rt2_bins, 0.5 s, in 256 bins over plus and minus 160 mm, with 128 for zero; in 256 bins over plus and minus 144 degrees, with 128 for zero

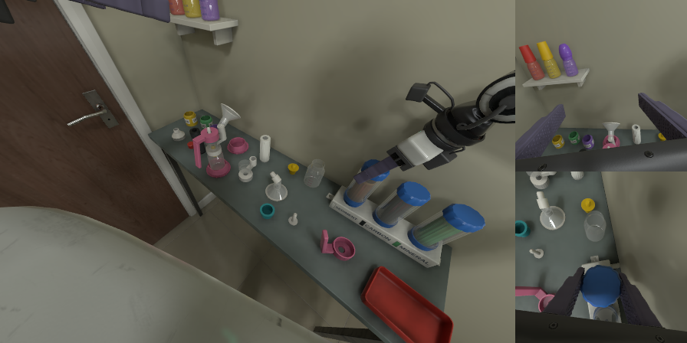R 531 -117 164, 20 28 -94, 81 -59 0, 58. L 379 344 483, 96 -5 -29, -7 -100 -6, 128. Base. Camera 142 31 506, 61 27 -75, 40 -92 0

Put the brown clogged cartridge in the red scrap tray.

0 127 128 129 128 128 130 160 128 128 128 128 128 128 0 128 128 128
